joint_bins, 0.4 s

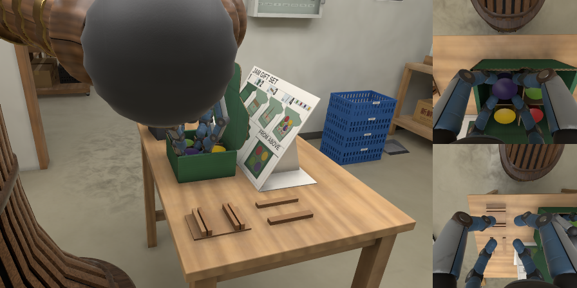R joints 67 85 -89 145 88 -96 33, 424 -244 219, 0 0 -100, 72 70 0, 58, tips 0 -39 179, 40 0 179, 0 39 179, -39 0 179. L joints 21 88 -109 120 78 -75 55, 480 -29 74, -1 0 -100, -70 71 1, 50, tips 0 35 177, 35 0 177, -1 -35 177, -35 0 177. Torso joints 331. Base. Camera 254 -880 505, 31 85 -42, 95 -32 4

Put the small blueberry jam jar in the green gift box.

128 128 128 128 128 128 128 76 128 128 128 128 128 128 128 128 128 128 128 128 128 128 128 128 128 128 128 69 128 132 129 134 128 130 128 123 130 124 128 129 128 128 128 128
